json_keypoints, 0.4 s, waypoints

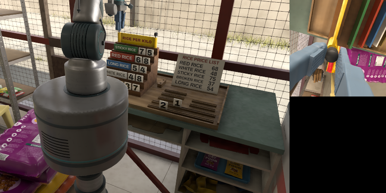R 644 214 315, -2 1 -100, -100 -1 2, 20. Base. Camera -620 -513 594, 82 35 -45, 41 -91 5
{"arm": {"points": [646.5, 212.5, 435.2, 664.1, 213.9, 314.9, 624.4, 213.5, 315.6]}, "base": [0.0, 0.0, 0.000]}

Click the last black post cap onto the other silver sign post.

{"arm": {"points": [647.1, 212.2, 430.4, 659.9, 213.4, 310.1, 630.1, 213.1, 310.6]}, "base": [0.1, 0.1, 0.000]}
